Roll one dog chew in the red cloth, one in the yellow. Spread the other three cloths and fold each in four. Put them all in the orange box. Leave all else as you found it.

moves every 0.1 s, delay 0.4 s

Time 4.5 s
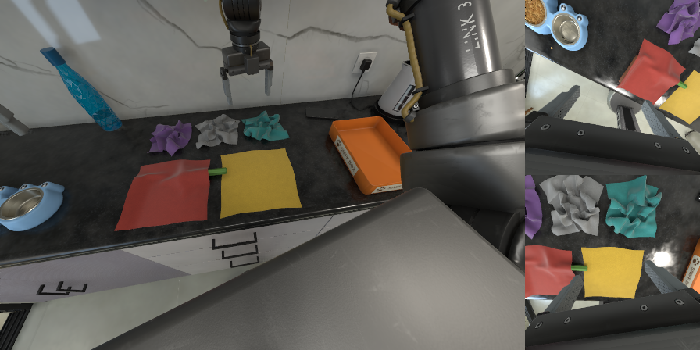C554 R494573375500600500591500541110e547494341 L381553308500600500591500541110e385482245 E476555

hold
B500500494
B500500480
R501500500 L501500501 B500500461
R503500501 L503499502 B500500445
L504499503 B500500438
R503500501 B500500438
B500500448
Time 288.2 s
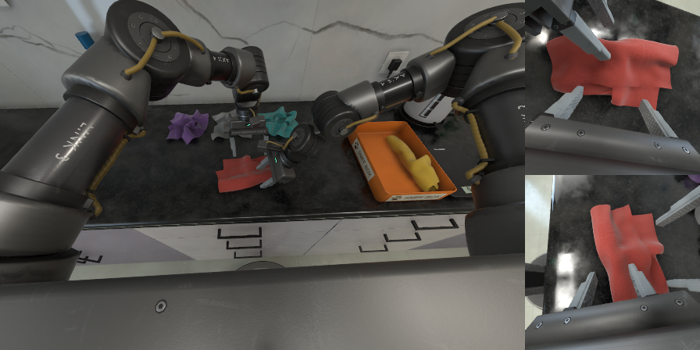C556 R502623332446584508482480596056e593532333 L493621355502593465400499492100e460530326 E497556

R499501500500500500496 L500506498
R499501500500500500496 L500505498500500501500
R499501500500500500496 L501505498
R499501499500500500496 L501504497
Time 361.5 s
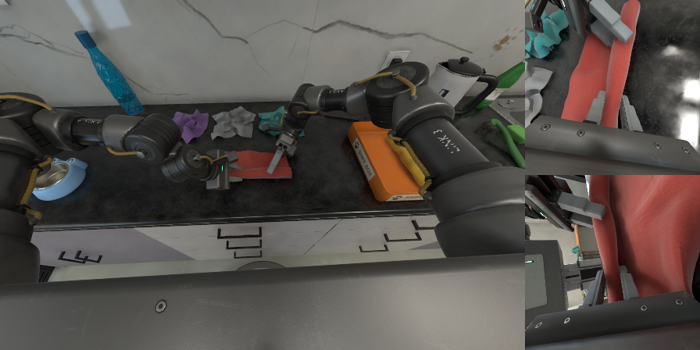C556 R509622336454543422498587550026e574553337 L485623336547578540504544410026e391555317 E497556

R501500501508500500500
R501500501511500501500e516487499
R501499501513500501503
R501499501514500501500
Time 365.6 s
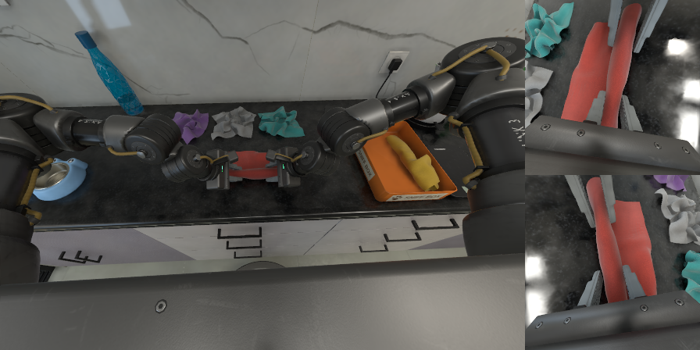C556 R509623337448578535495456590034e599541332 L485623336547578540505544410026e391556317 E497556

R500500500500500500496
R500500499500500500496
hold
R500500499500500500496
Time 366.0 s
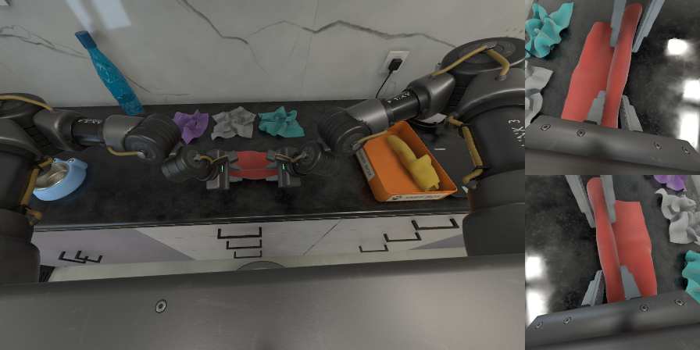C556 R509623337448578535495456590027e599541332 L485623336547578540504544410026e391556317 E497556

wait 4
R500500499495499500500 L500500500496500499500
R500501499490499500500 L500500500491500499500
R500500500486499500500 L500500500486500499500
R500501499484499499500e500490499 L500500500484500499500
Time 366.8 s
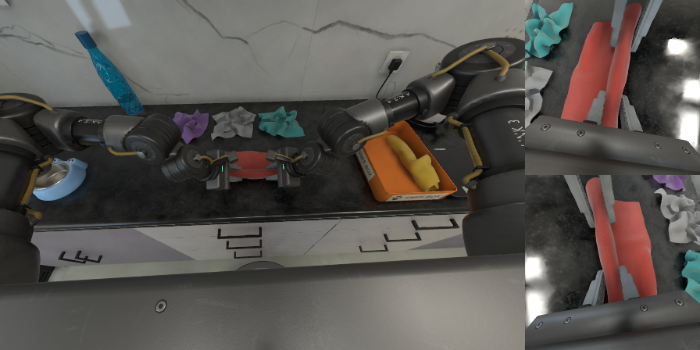C556 R509623337448578536496456590026e599541332 L485623336547578540504544410026e391556317 E497556

R500501499482499499500 L500500500483500498500
R499501499482499499500 L500500500482500498500
R499501498482499499500 L500501499482500499500e505493503
R500500498482499499500 L500500499482500499500
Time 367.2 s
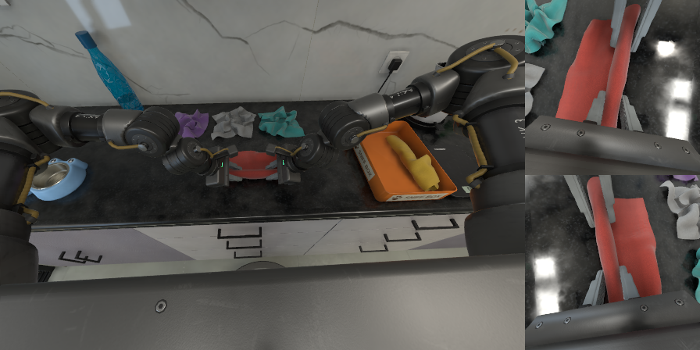C556 R509624337449583522495472596026e600539332 L485624336548583527504529404026e390554317 E497556

R500499498482499499500 L501500499482500499500
R500499499482499499500 L500500499481499499500
R500499499482499499500 L500500500481499499500
R500500499481500499500 L500500500481500499500
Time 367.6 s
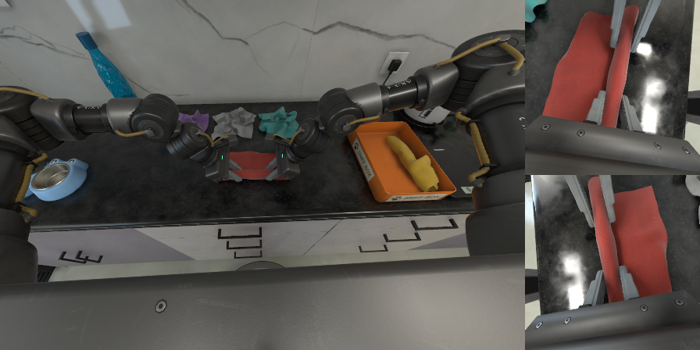C556 R509625337450587501495496600026e600539332 L485625336550586507504505400026e391552318 E497556

R500500498481500499500 L500500499482500499500
R500499498481499499500 L500500499481500499500
R500499498482499500500 L500500499481500500500
R500498499482500500500 L500500499482500500500
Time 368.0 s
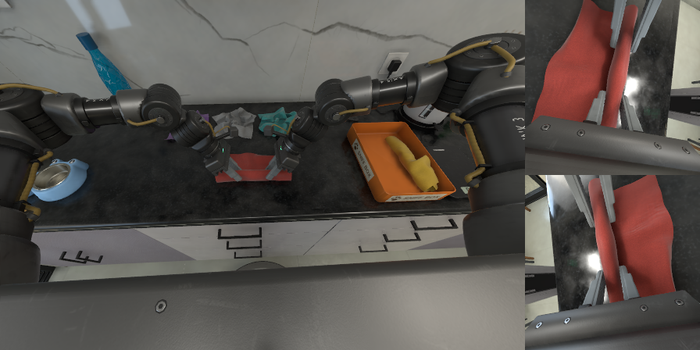C556 R509625337451585480495520598026e598540333 L485625336551585485505480402026e394553319 E497556

R500499498482500499500 L500499499482500500500
R500499499482499499500 L500499499482499499500
R500499499481499499500 L500499499481500499500
R500499499481500499500 L500500499481500499500
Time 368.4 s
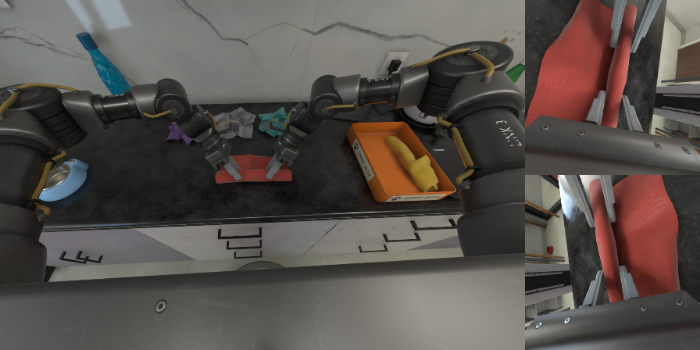C556 R509625336452578459495544590026e594544334 L485624335552578465504457410026e400554322 E497556

R500499499481500499500 L500499499481500500500
R501498499481500499500 L501499499481500500500
R500498499483500500500 L500498499483500500500
R500498499485500500500 L500498499485500499500
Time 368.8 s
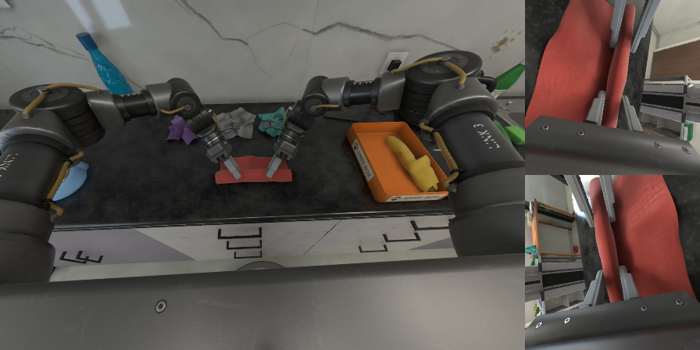C556 R509624336453566441496565576026e587548336 L485624335553566447503435424026e408556325 E497556

R500499498487499499500 L500499499487500499500
R500499499489499499500 L500499499489500500500
L500499500
R500499500498500500500 L500499500498500500500
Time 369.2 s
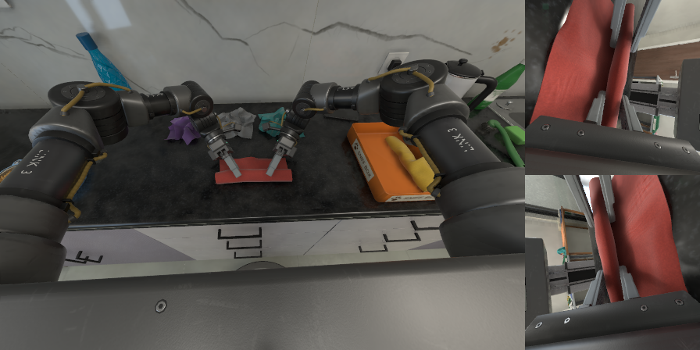C556 R509624336453550427497581558026e578552337 L485623335554551433503419441026e420556328 E497556

R500499499
hold
hold
hold
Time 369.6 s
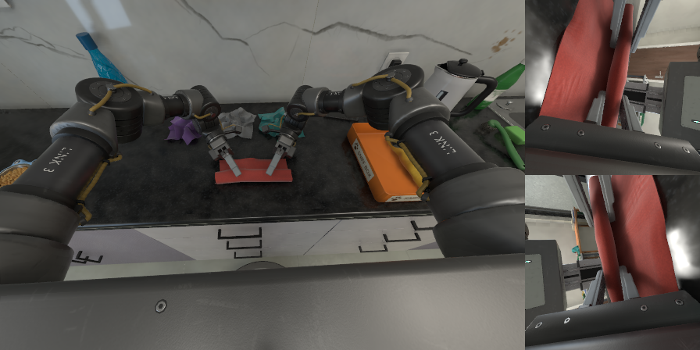C556 R509623336455543422497587550026e573554337 L485623335554544428502414449026e427556329 E497556

R500500498 L500500498
R500499496 L500500496
R500499494 L500500494499500501500
R500499494 L501499494
R501499494 L501500495
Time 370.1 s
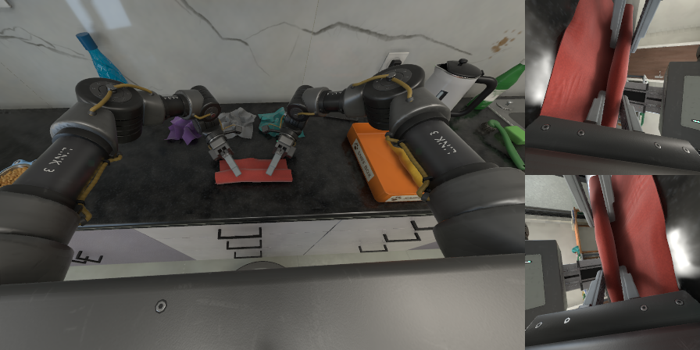C556 R509623335455544422497587550026e573554337 L485623334554544428502414449026e427556329 E497556

R501499496 L501500496
R500499497499501501500 L500500497
hold
hold
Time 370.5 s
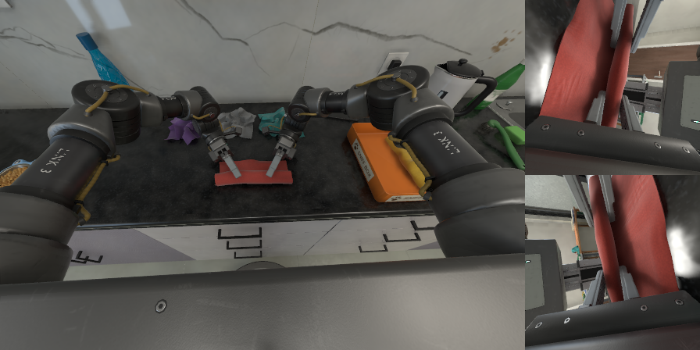C556 R509623333455544422497586550026e575554337 L485623332554544428503414450026e425557329 E497556

hold
L500500499500500500511
L500499499
L500499499
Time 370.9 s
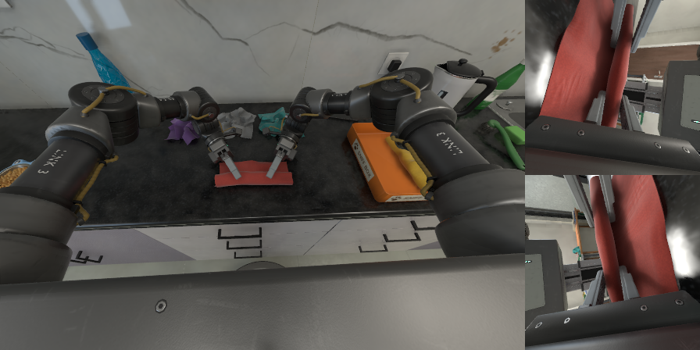C556 R509623332454543422497587549026e577555337 L485623332554543428503413450026e424558329 E497556

L500499499501500501500
L500500500504500501500
L500500500508500501500
L499499501511500500500
L498499501513500500503
